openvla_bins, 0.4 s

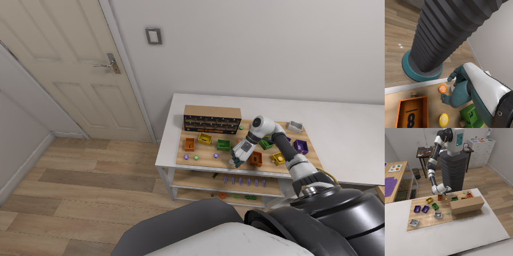R 241 174 757, 0 62 79, -72 55 -43, 24, tips 15 20 124, 15 74 125, 7 43 74, -10 40 66, -21 39 60. Base. Camera 745, 0 -62 -78

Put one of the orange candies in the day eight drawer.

130 136 137 128 128 128 63 128 128 128 128 128 128 128 128 128 128 128 128 128 128 128 128 128 128
